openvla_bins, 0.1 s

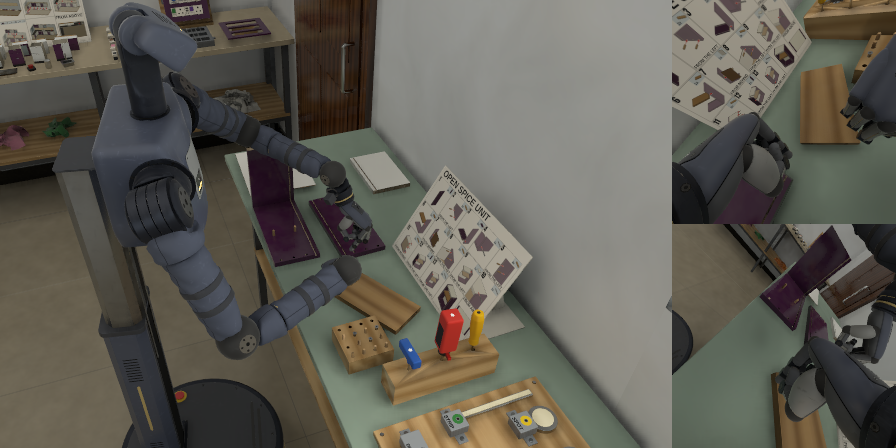R -4 181 1661, 11 69 72, -34 -65 68, 0, tips 21 44 80, 17 47 124, 6 44 74, -10 40 66, -22 39 60. L 45 65 1746, -22 85 47, -96 -28 7, 0, tips 21 -44 80, 17 -48 125, 6 -44 74, -10 -40 66, -22 -39 60. Base. Camera 2086, 1 -78 -63

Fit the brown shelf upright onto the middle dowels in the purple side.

128 128 128 128 128 128 1 128 128 128 128 128 128 128 128 128 128 128 128 128 128 128 137 135 125 136 133 118 0 128 128 128 128 128 128 128 128 128 128 128 128 128 128 128 128 128 128
